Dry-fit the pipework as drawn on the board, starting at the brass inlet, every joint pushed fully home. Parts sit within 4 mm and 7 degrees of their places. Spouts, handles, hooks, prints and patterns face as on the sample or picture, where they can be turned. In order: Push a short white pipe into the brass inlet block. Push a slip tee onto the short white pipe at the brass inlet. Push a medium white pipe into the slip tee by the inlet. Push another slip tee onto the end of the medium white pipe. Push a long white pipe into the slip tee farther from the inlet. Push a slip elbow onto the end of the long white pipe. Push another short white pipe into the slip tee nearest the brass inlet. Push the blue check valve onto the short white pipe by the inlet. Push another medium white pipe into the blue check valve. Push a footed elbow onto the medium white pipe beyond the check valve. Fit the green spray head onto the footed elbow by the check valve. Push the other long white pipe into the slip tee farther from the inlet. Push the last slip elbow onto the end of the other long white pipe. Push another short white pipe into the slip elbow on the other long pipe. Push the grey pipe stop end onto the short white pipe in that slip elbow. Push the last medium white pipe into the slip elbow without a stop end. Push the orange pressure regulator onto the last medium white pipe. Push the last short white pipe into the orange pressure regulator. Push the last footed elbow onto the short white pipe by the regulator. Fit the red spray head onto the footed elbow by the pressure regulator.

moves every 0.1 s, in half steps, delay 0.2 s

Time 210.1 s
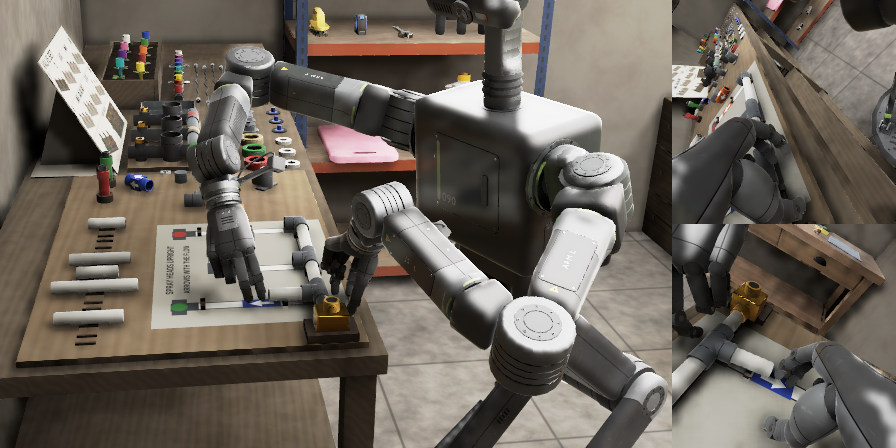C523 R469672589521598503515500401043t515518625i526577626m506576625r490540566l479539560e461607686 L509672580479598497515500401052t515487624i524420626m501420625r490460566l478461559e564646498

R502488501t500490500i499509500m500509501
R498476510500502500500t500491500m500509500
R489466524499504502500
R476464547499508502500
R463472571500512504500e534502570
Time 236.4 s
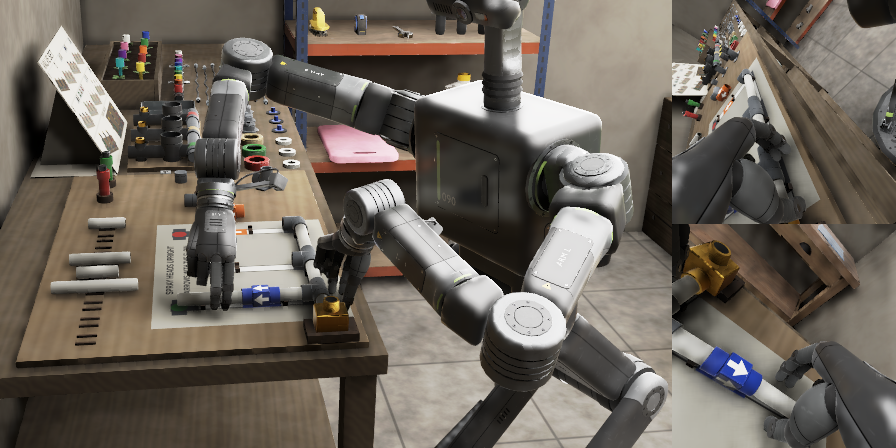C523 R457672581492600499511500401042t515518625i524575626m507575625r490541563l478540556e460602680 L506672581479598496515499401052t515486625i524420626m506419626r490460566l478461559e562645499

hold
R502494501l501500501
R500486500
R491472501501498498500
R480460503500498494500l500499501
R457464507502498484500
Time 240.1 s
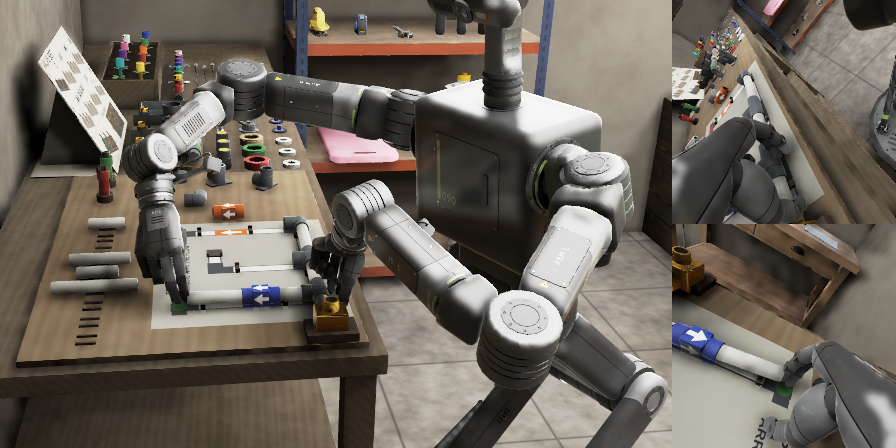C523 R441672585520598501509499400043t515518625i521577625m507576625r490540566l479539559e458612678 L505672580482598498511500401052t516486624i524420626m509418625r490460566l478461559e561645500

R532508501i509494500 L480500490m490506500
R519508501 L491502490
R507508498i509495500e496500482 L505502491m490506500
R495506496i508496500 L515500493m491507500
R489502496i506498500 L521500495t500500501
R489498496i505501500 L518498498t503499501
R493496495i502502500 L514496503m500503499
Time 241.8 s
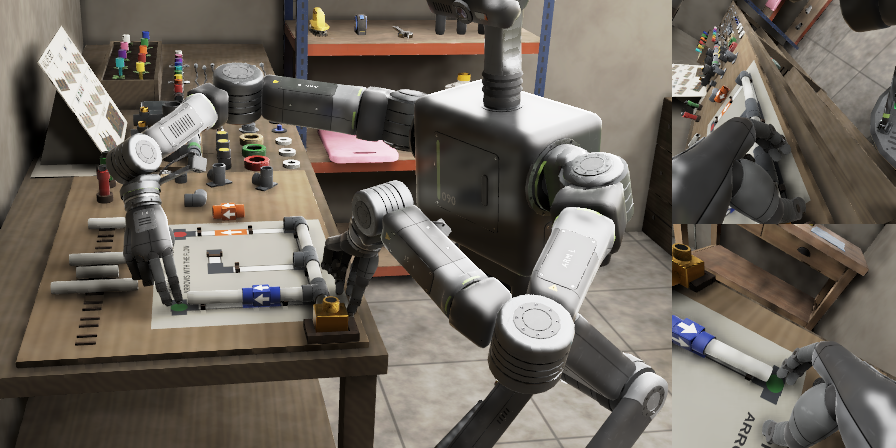C523 R437671585521598503515500401054t515512625i524582625m507582625r490540566l479539559e457612673 L509672580479598496515499401052t514487625i524420626m506420625r490460566l478461559e564645498

R520452584500512504500e530474592
R523470605500514504500
R524480613499516504500
R525494616500516504500
R525496616500516504500
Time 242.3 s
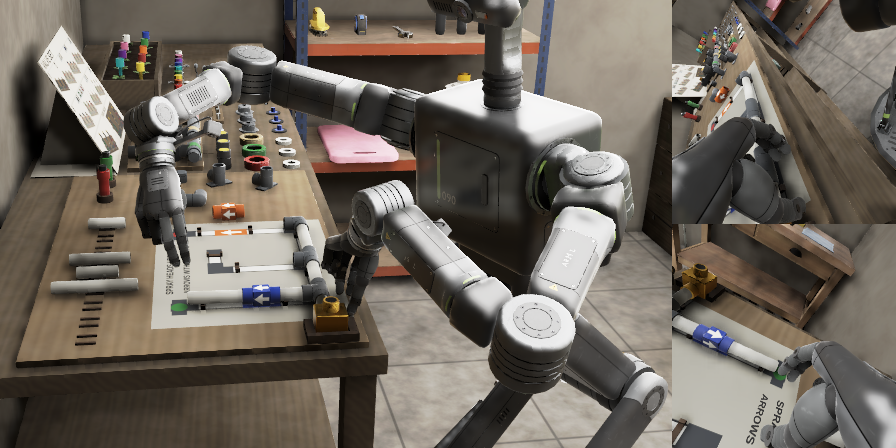C523 R440659600518598501507500400061t515509625i524585625m507585625r490540566l479539559e463607691 L509671580479598496515499401052t514487625i524420626m506420625r490460566l478461559e564644498

R526498614500516504500
R526498614500516504500
R526496614502516505500
R526498614503516503500e591554570
R525498616503516503500e595562561
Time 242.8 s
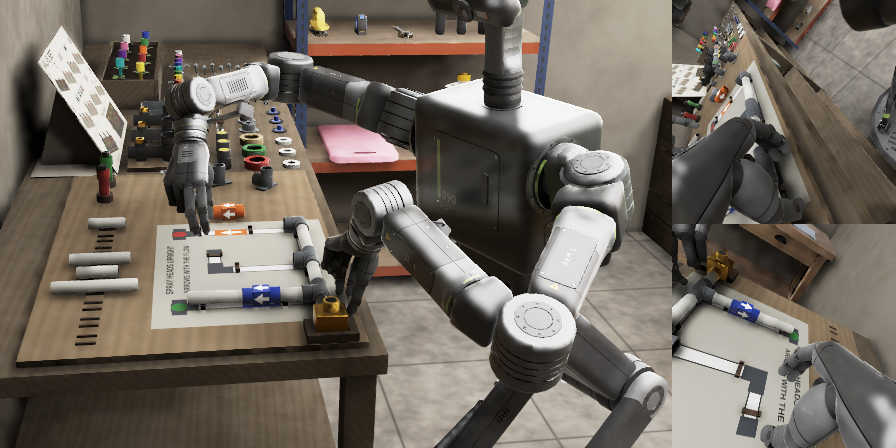C523 R446658630513599498492499400061t515509625i524585625m507585625r490540566l479539559e482616719 L509672580479598496515499401052t514487625i524420626m506420625r490460566l478461559e564645498

R525498616500516504500
R524496613500516504500
R525498616503516503500
R523498615503516503500
R523498615503516503500e582544514
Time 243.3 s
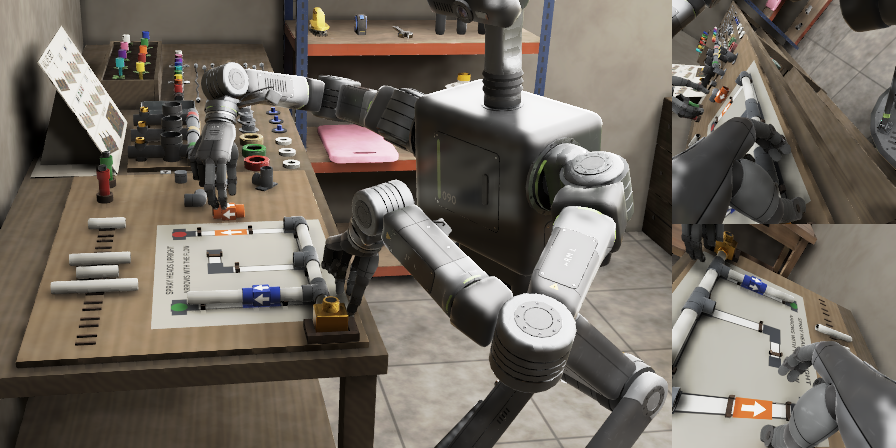C523 R452658660509600497477499403061t515509625i524585625m507585625r490540566l479539559e507631734 L509672580479598496515499401052t514487625i524420626m506420625r490460566l478461559e564645498

R523498615503516503500
R521498615504516506500
R523500615504518506500
R523502615503516503500e558522498
R521506610503516503500e546520496
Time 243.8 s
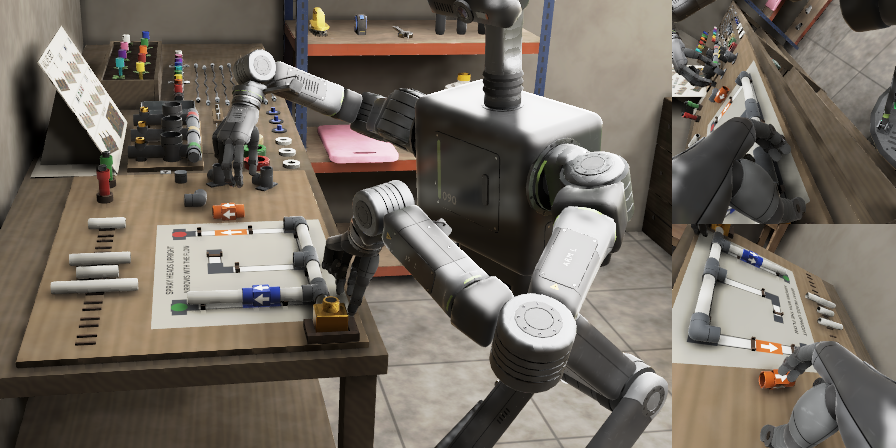C523 R458659691504600497463499407061t515509625i524585625m507585625r490540566l479539559e528641738 L510672580479598496515499401052t514487625i524420626m506420625r490460566l478461559e564645498

R519512603503514503500e542512496
R515524585503512503500e536508496
R513530562504510501500e526512495
R506528534
R502518511502502501500
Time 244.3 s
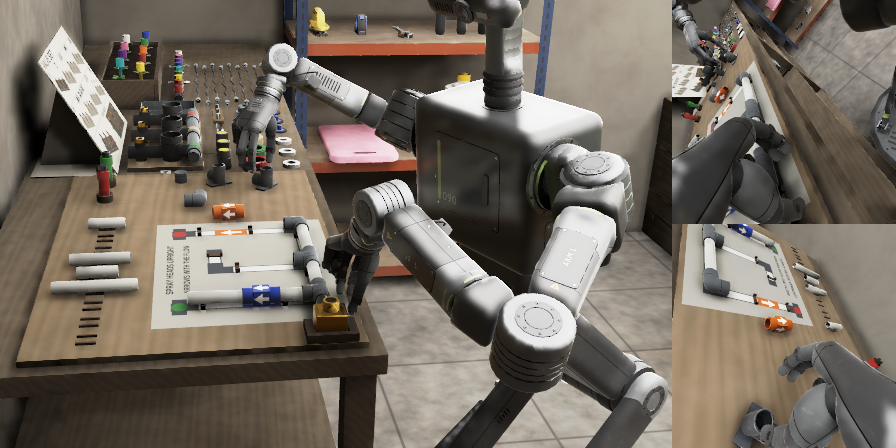C523 R464662718500600499451499413061t515509625i524585625m507585625r490540566l479539559e542646737 L510671580479598496515499401052t514487625i524420626m506420625r490460566l478461559e564645498

hold
hold
hold
R499498497
hold
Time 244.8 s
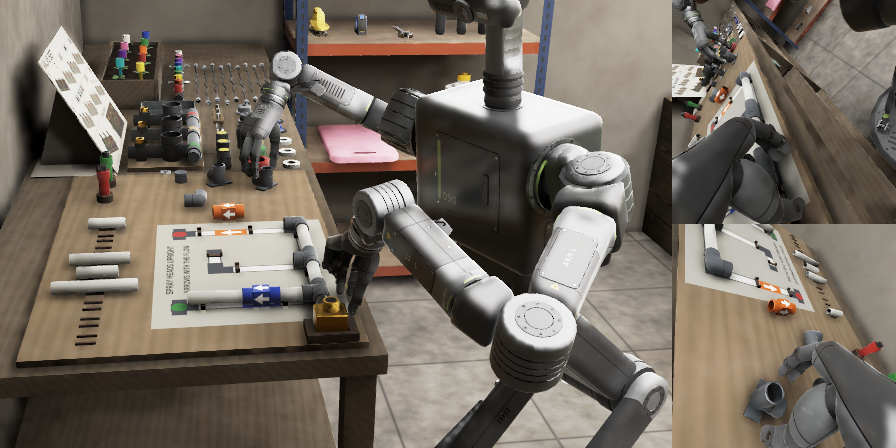C523 R465666723500600500448500415061t515509625i524585625m507585625r490540566l479539559e544647736 L510672580479598496515499401052t514487625i524420626m506420625r490460566l478461559e564645498

R498498495
R498498495
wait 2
R501506498t500504500i500497500m500497500
R501514496t500510500i500491500m500491500
R501522496t500513500i500488500m500488500
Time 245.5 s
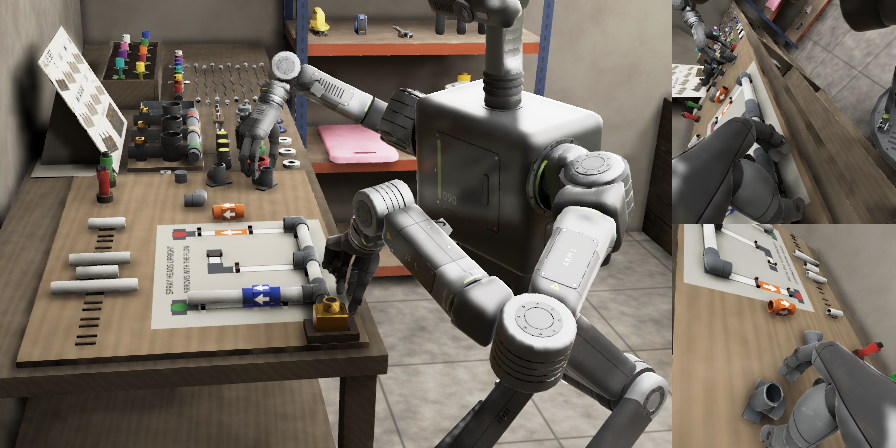C523 R464666723500600500448500414061t515509625i524585625m507585625r490540566l479539559e544647736 L510672580479598496515499401052t514487625i524420626m506420625r490460566l478461559e564645498

R501526498t500511500i500488500m500488500
R501522498t500510500i500488500m500488500
R501514498t500508500i500495500m500494500
R499504497t500504500i500495500m500495500
Rt500501500i500499500m499499500
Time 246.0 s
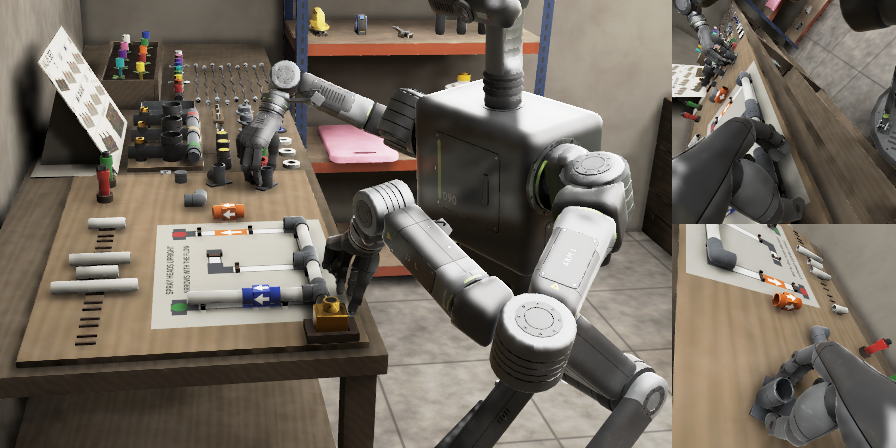C523 R465672723500600500448500414032t515523625i524570625m507570626r490540566l479539559e546649736 L510672580479598496515499401052t514487625i524420626m506420625r490460566l478461559e564645498

Rt502519494i499490497m499490496r500500499l500500499
Rt504536485i497482494m499482492r500500497l501500497
Rt504537483i497481493m499482491
R501500498t503534486i498482494m499482493r500500497l501501497
Rt503530488i498483495m499484494r500500497l501501498
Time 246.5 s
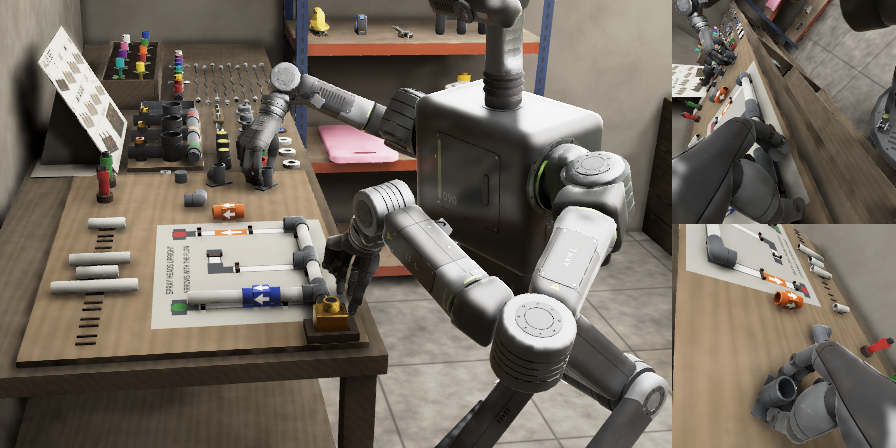C523 R464673723500600500448500415022t515528624i524565625m506565625r490540565l479539558e546649735 L510672580479598496515499401052t514487625i524420626m506420625r490460566l478461559e564645498

R501498498t502526491i499485496m500486495l500500498
R499492497t501521493i499489497m500489496r500500497l500500498
R500482496t501515496i499492498m500492497l500500498
R495462490500504500500t500511497i499494498m500493498r500501497l500501498
R489448477501512498500t500508498i499495499m500495498l500501498
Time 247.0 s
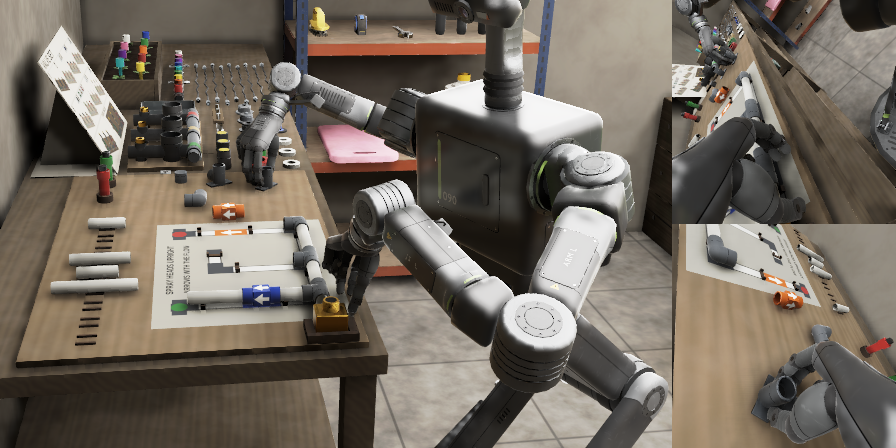C523 R465672723500600500448500415022t515528624i524565625m507565625r490540560l479540554e546649735 L510672580479598496515499401052t514487625i524420626m506420625r490460566l478461559e564645498

R476450455501524498500t500506498i500496499m500496498e483492504
R465464434500534500500t500505499i500497500m499497499r499501499
R458478423500540500500t500507498i499497499
R458488418500542500500t501512497i499495498m499495498l500500501e477490504
R459494416499544502500t501515496i499494498m500493497r500501500l500501500e473492503
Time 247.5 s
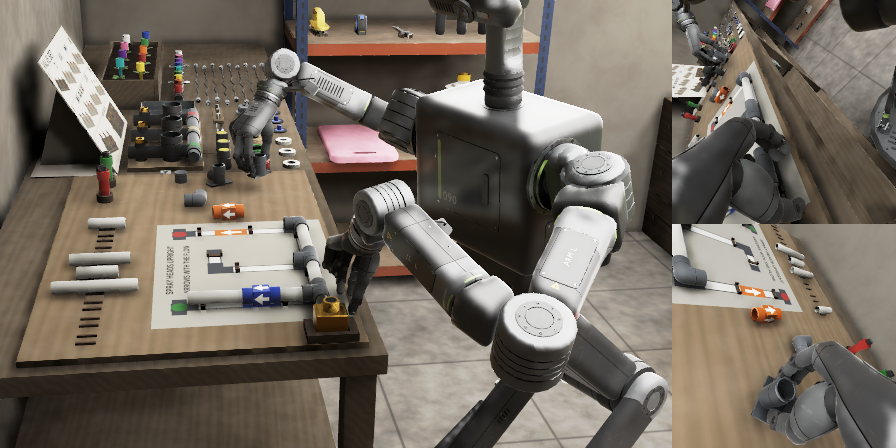C523 R460663715500600500435500424024t515526624i524565625m507565625r490541557l479541552e542646737 L510672580479598496515499401052t514487625i524420626m506420625r490460566l478461559e564645498

R460496413499544502500t502518495i499492498m500491497r500501499e464486504
R460498413500544500500t502524493i498489497m500489496e451478505
R462500413500546500500t502525492i498488497m499488496r500501499l500500499
R464498412499546502500t502523493
R467496411497544501500t502519494i499490497m499490496
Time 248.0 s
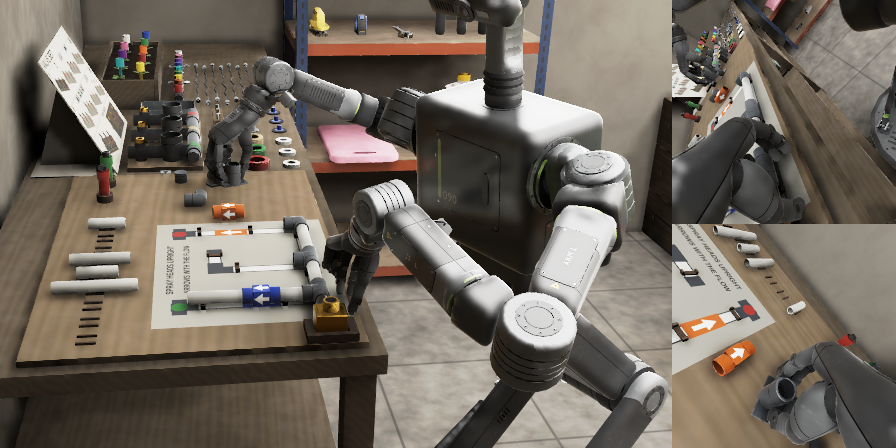C523 R449661694500600501412501453022t515528624i524565625m507565625r490542557l478542552e533642738 L510672580479598496515499401052t514487625i524420626m506420625r490460566l478461559e564645498

R470496410498546499500t502516496i499492498m500492497
R471498410500546500500t501511497i500494498m500494498e388450475
R474498409500546500500t501509498i500495499m500495499e382448462
R477498408500546500500t500507499i500497499m500496499
R480496409499546502500t500506499m500497499
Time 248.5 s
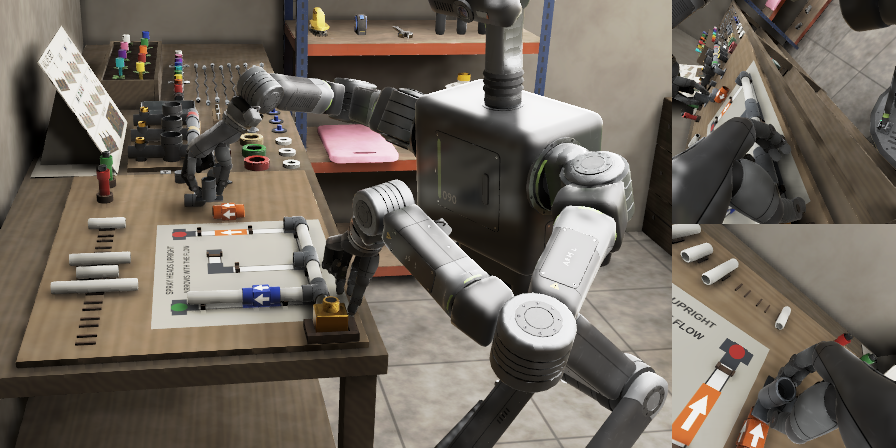C523 R441661671500600500400500492023t515527624i523565626m506565625r490543556l478542551e510630736 L510672580479598496515499401052t514487625i524420626m506420625r490460566l478461559e564645498

R485498409499544502500t500505499i500498499r500499501l501500501
R487496408498544499500t500504499m500498499r500499502l501499502
R491496405498544499500r500499503l501499503
R493498405500544500500t501508498i499497499m500497498
R495498404500544500500t501512497i499495499m500495498r499500500l500500501e425460374
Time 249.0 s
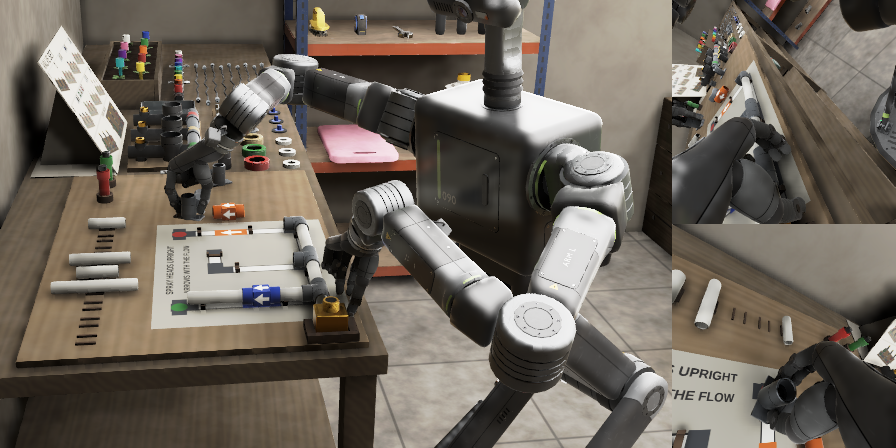C523 R435661648500600500405500531024t514526625i524565625m506565626r490542557l478541552e479614716 L509672580479598496515499401052t514487625i524420626m506420625r490460566l478461559e564645498

R499496406500544500500t501516495i499493498m500493497r500501498l500501499e439464371
R503496405500544500500t502521494i499490498m499490497l500501498e457454369 Le500502500
R505498406500542500500i499490497m499490496r500501498e473446366
R505494406499542502500t502521494i498489497m499489496e488442367
R507496407499542502500t502519494i498490497m500490496r500500499l500500499e498454367
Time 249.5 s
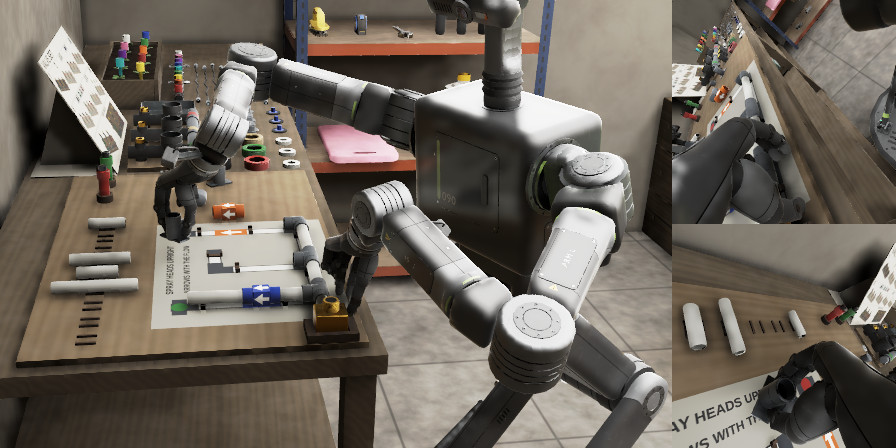C523 R434662623501600501425500566023t515528624i524565625m507565625r490543558l478541553e461604684 L509672580480598496515499401052t514487625i524420626m506420625r490460566l478461559e564645498

R508496403499542502500t501517496i499492498m500491497r500500499e507468368 Le501494498
R510500405500542500500t501515496m500493497e510492376
R510498405498542499500t501513497i499493498m500493498e520494377
R511506408498540499500t501511497i499494498m500494498e522512382
R511510414499538502500t501509498i499495499m500495499e526526390
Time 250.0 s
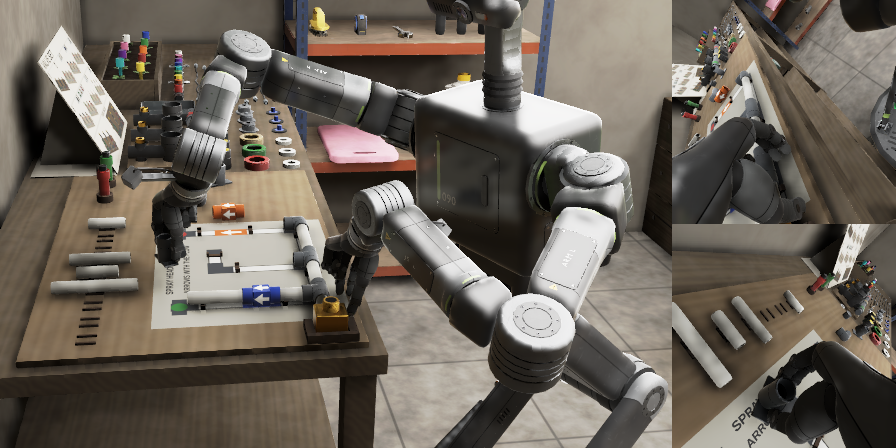C523 R435661598500600501455499589023t515527624i524565625m507565625r490543556l478541551e460594650 L509672580479598496515499401052t514487625i524420626m506420625r490460566l478461559e564644498

R510526433500530500500t501508498i500496499m499496498
R507532453499520502500
R504530478497510501500
R502520494497504501500t501510498m500495499
R501508503t501514496i499494498m500494498
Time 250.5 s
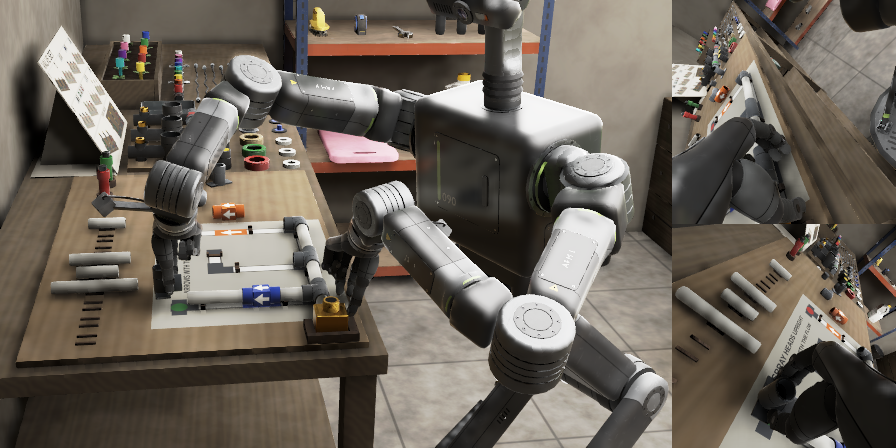C523 R437667579500600501483499599023t515526624i524565625m506565625r490543556l478541551e466600625 L510672580479598496515499401052t514487625i524420626m506420625r490460566l478461559e564644498

R501502503500500500500t501516496i499493498m500493498
Rm500492497
Ri499492498
Rt501515496
Rt501514497
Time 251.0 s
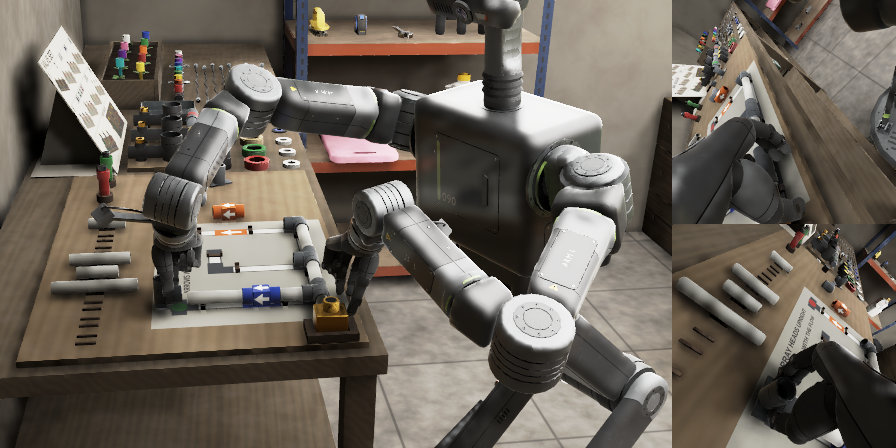C523 R437670578500600500485500599023t515527624i524565625m507565625r490543556l478541551e466602623 L510672580479598496515499401052t514487625i524420626m506420625r490460566l478461559e564644498

R503496503t501513497i499493498m499493498
R502496505t502512497i499494498m499494498
R502496505t502510498i499495499
Rt501509498i499496499m500495498
hold
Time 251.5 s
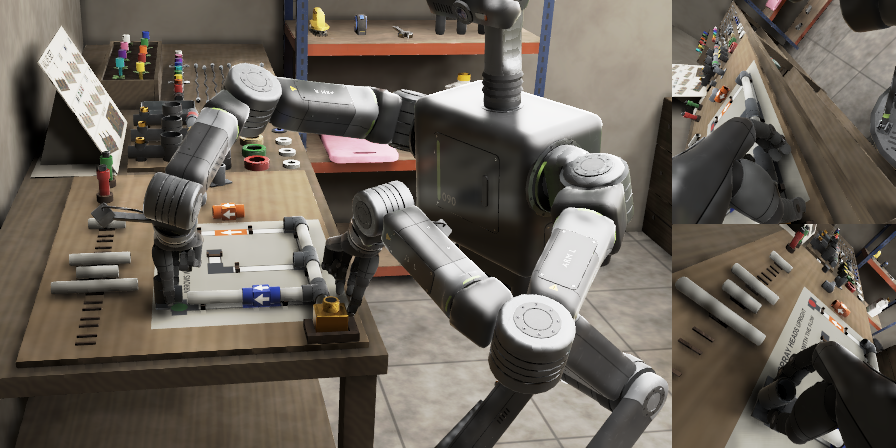C523 R437670578500600500485500599023t515527624i524564625m507565625r490543556l478541551e466602624 L510672580479598496515499401052t514487625i524420626m506420625r490460566l478461559e564644498

Rt500508498m500496499
R504500501i499496499
R506504502r500500501l501500501 L499498502
R505508504501502503500t501510498 L497498503
R505508504t501511498i499495499m499495498 L493498502
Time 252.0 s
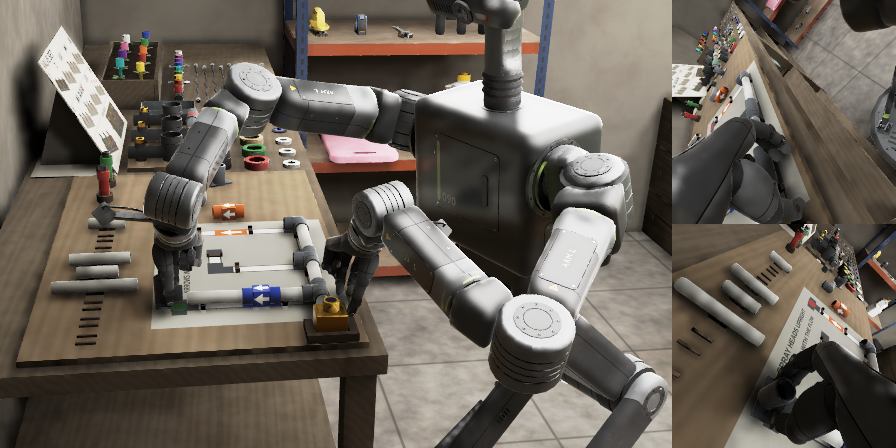C523 R437670578500600500485500599024t515526624i524565625m507565626r490543556l478541551e466602624 L510672580479598496515499401052t514487625i524420626m506420625r490460566l478461559e564644498

R506506502r500500499 L491498501502500501500
R504504501499500502500t501510498l500500499 L490498503
R504502501t501508498m500496498 L492498504
R507500503t501507499i500496499m500497499 L495498502
R511498504t500506499r500500501l500500501 L496498500
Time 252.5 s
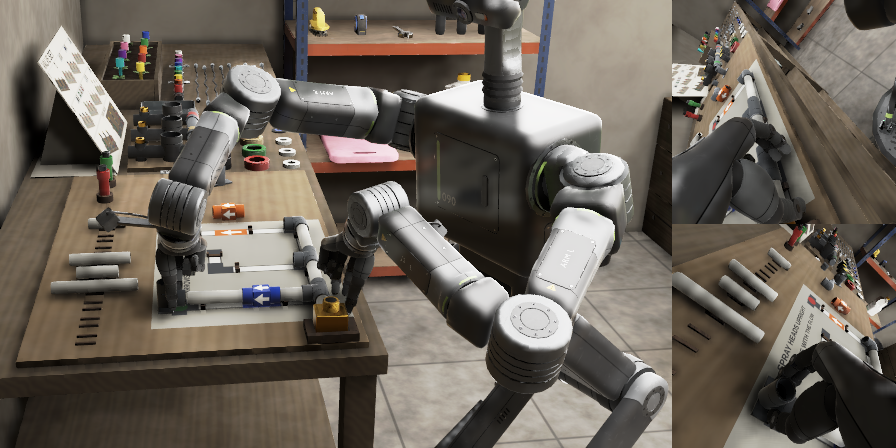C523 R438672579498600501486499599023t515527625i523565626m506565626r490543557l478541552e465603624 L507672580479598497515500401052t514487625i524420626m506420625r490460566l478461559e563645498

R511496504500498500500i500497499r500500502l501500502 L496498500
R512498502500496500500t500506499r500499502l501499502 L494498500
R514500503t499505499m500498499r500499502l501499502 L494498500500498500500
R512500502i500498499r500499502l500499502 L494498500500498500500
R509498503 L494498500
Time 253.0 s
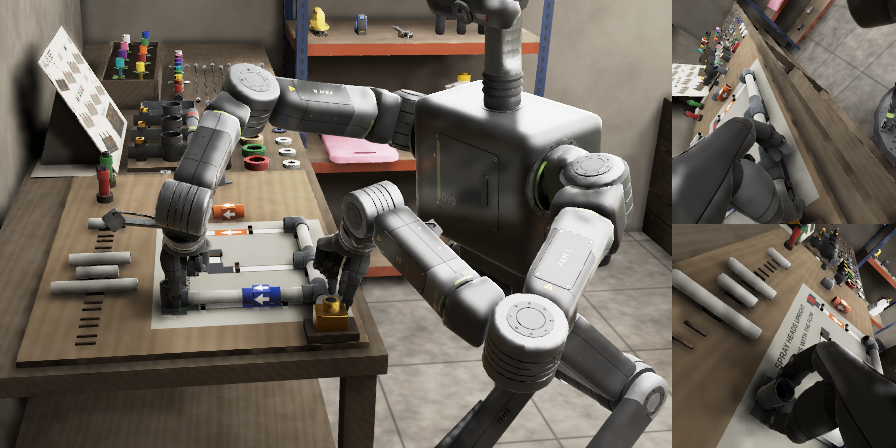C523 R440672579498600500484499599024t516526625i524565625m506565626r490542558l479541553e465602625 L506672580479598497515500401052t514487625i524420626m507420625r490460566l478461559e562645499

R506498502t498508498i499497499m500497499 L497498501
R499498502t498511497i499495499m500495499r500500499l500501499 L504498501m499499501
R496498500t499514496i499494498m500494498r500501498l501501498 L508498501
Rt500515496i499493498m500493497r500501497 L508498501m499499501
Rt501514496m500493497l500501498
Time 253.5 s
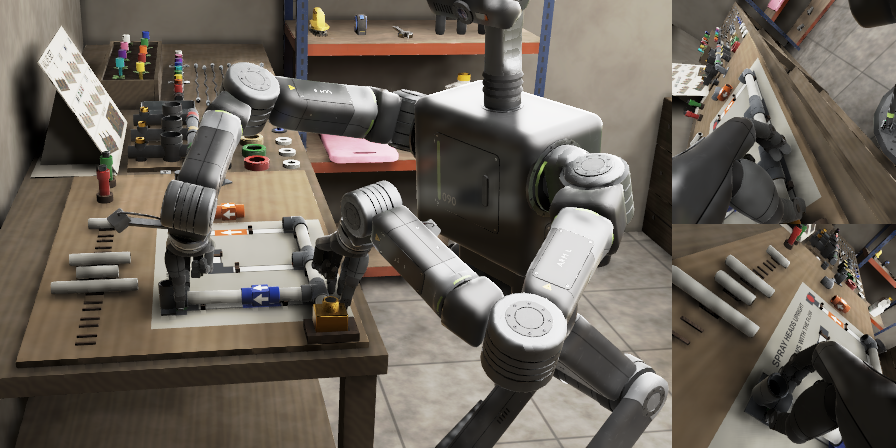C523 R441672579498600500484499599024t515526625i523565625m506565625r490541560l478540554e465602625 L506672580480598497515500401052t514487625i524420626m507420625r490460566l478461559e562645499

Rm500492497r499501498 Lm500501500
Rt502516496i499493498 L501498503
Rt502517495i499492498m499491497l500500499
hold
L500498504
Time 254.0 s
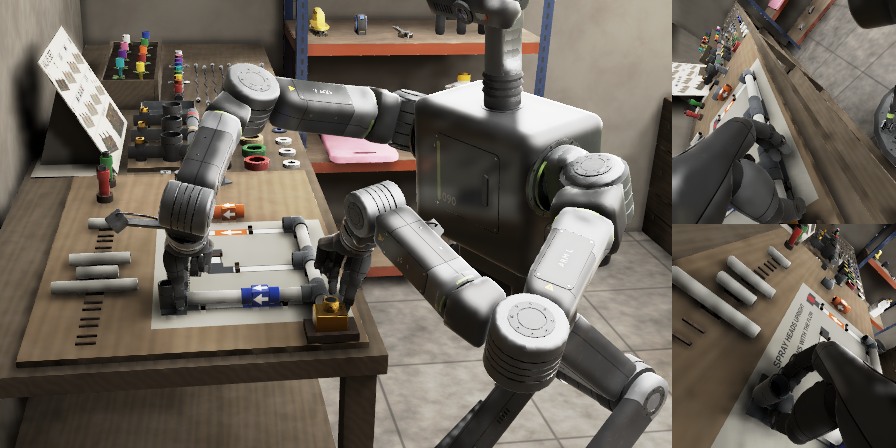C523 R441672579498600501484499599023t514527624i523564625m507565625r490543556l478542552e465603625 L506672580480598497515501401052t514487625i524420626m506420626r490460566l478461559e562645498

Rt502516496
hold
hold
Rt501509498i500496499m500495498
Rt500502500i500499500m500499500
Rt500499500i500501500m500501500
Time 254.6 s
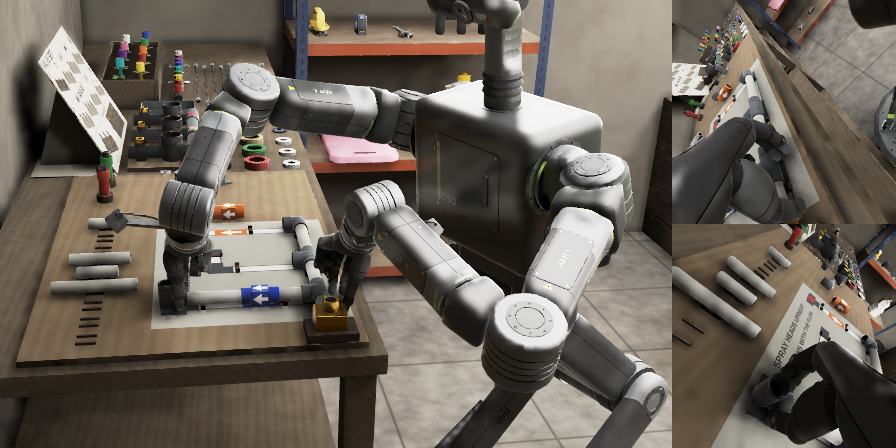C523 R441672579498600500484499599023t514527624i523564625m506565625r489543556l478542551e465603625 L506672581479598497515500401052t514487625i524420626m506420626r490460566l478461559e562645499

Rt500499500i500502500m500502500
Rt500499500i500502500m500502500
Rt500498500i500503500m500503500
Rt501493500i500507500m500508500r500499502l500499502
Ri500508500r500498504l500499503
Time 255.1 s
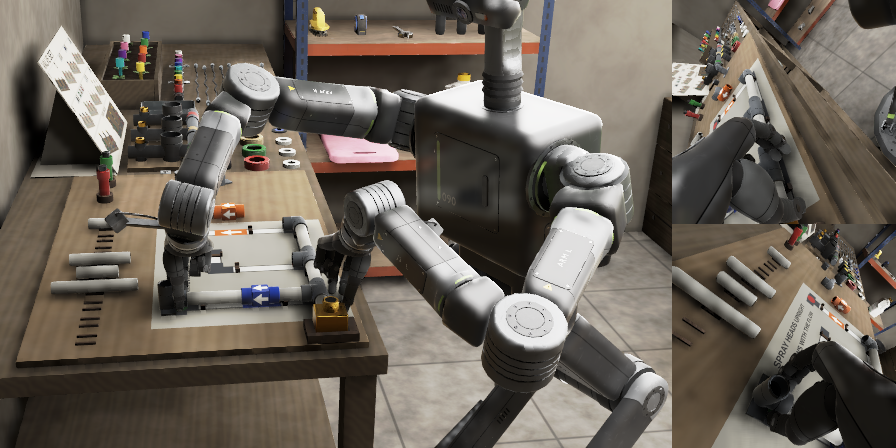C523 R441672579498600500484499599027t514525625i524567625m506567626r489543556l478542551e465603625 L506672581480598497515500401052t514487625i524420626m506420626r490460566l478461559e562645499

Rr500498507l501498506
Rl501499504
Rl500500503
Rr500500502l500500502
Rr500500502
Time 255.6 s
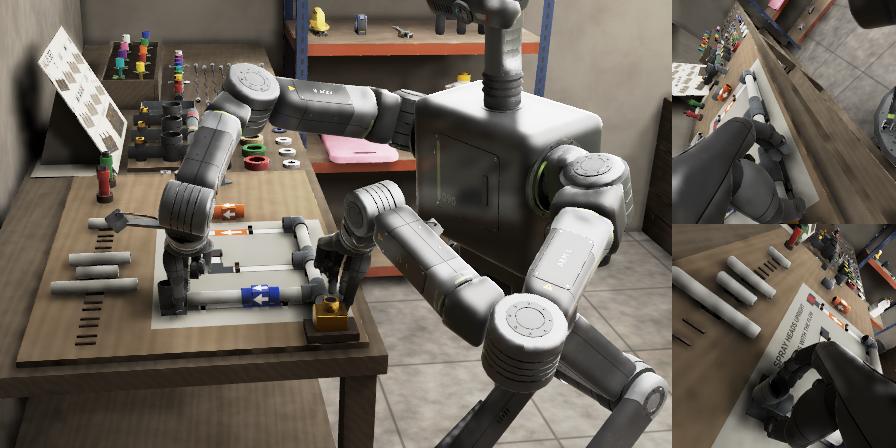C523 R441672579498600500484499599042t515518625i524575625m507575626r490541563l478540557e465603625 L506672581480598497515500401052t514487625i524420626m506420626r490460566l478461559e562645499

hold
R502496501r500500502l501500501
R502490501t500501500l501500501
R500476500
R499454502500498500500
R499442502499488502500e507462511
R499444504499468502500e506456519
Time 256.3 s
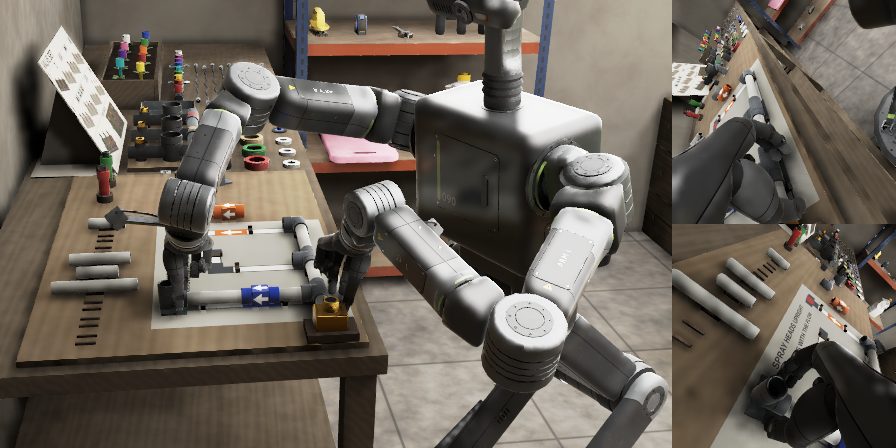C523 R441671579498600501484499599042t515518625i524575625m507575626r490541566l479539559e465602625 L506672581480598497515500401052t514487625i524420626m506420626r490460566l478461559e562645499

R496456505499452502500e501458530
R493474506499444504500e496468539
R492484505497440503500e494472545
R492494505497438503500e493478548
R490494505497436503500
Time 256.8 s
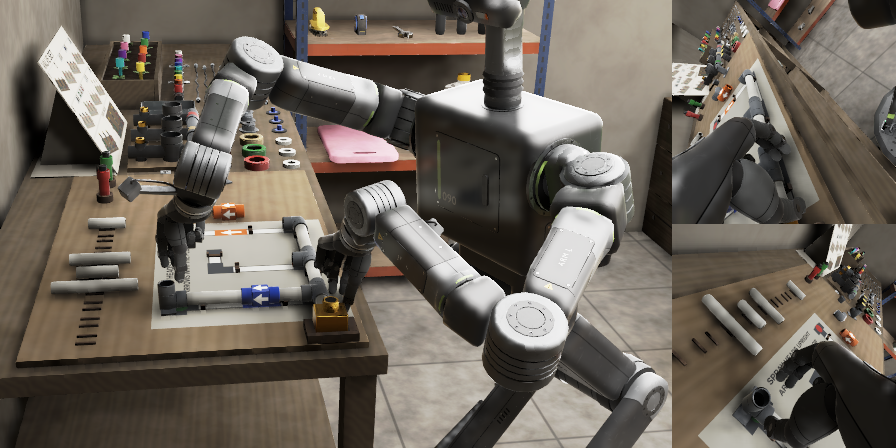C523 R439659579496600499455499589042t515518625i524575625m507575626r490541566l479540559e466592632 L506672581479598497515500401052t514487625i524420626m506420626r490460566l478461559e562645499

R492496505497438503500
R492496505497438503500
R493498506497438503500
R493498506497438501500e493496564
R492498505496438500500
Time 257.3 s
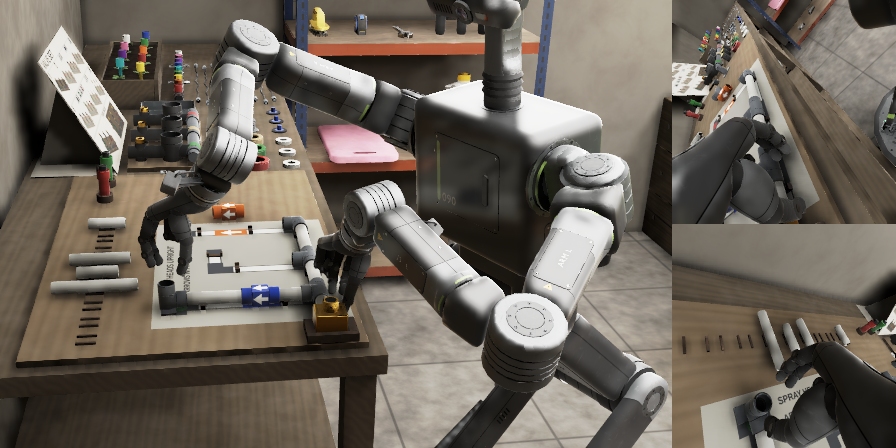C523 R436658580496600494414500552042t515518625i524575625m507575626r490541566l479540559e463588646 L506672581479598497515501401052t514487625i524420626m506420626r490460566l478461559e562645499

R490496503496438500500
R492500505496438500500
R492498505496438500500e498518570
R492498505496438500500e500518568
R490496505496438499500e501522560
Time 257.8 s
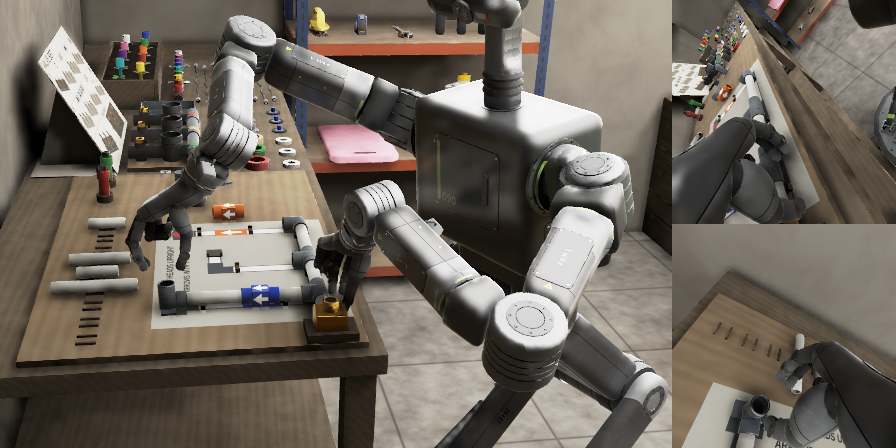C523 R434658581500599490400500498042t515518625i524575625m507575626r490541566l479540559e461590664 L506672581480598497515500401052t514487625i524420626m506420626r490460566l478461559e562645499

R490498503496438499500e501524554
R490500503496438499500
R490496503496438499500
R490496505497438497500
R490496503497438497500
